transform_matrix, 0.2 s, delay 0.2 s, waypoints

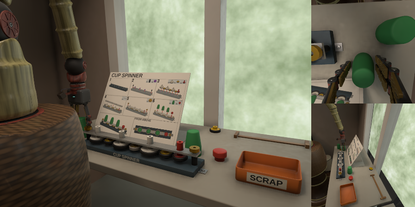R 474 134 33, 0 0 -100, 22 97 0, 67. Camera -302 -488 338, 92 33 -21, 33 -94 -4
matrix: -0.974 0.224 0.000 0.474 0.224 0.974 0.000 0.134 0.000 0.000 -1.000 0.033; gripper: 0.067

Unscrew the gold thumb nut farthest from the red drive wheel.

matrix: -0.975 0.223 0.007 0.475 0.223 0.975 0.000 0.135 -0.007 0.001 -1.000 0.049
